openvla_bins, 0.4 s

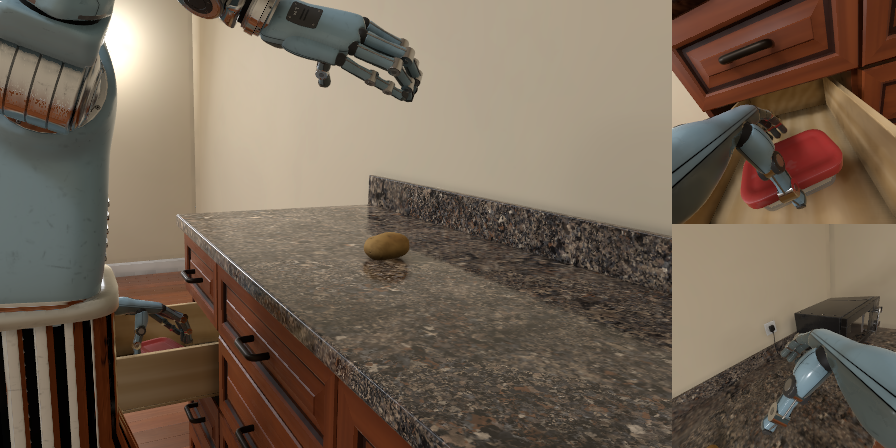R 43 -204 798, 28 51 81, 92 12 -39, 108, tips 16 23 126, 25 155 127, 7 155 127, -11 156 122, -28 156 103. L -426 297 1392, 23 97 -8, -75 13 -65, 108, tips 16 -24 126, 25 -154 128, 6 -154 127, -12 -155 122, -27 -154 104. Camera 1182, 3 -98 -19

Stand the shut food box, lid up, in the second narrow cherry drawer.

128 128 128 128 128 128 255 128 128 128 128 128 128 128 128 128 128 128 128 128 128 128 105 74 106 128 128 128 255 128 128 128 128 128 128 128 128 128 128 128 128 128 128 128
